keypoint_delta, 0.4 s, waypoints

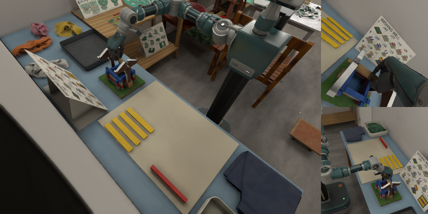R -206 638 779, -5 100 4, -69 -1 -72, 8, tips 15 31 124, 16 65 125, 6 43 72, -10 40 64, -21 40 58. Base. Camera 835, 5 82 57, 100 -6 0

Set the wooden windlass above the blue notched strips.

R500524500495501493506501505t500503499i500498500m500500500r500500500l500500500 B500500500
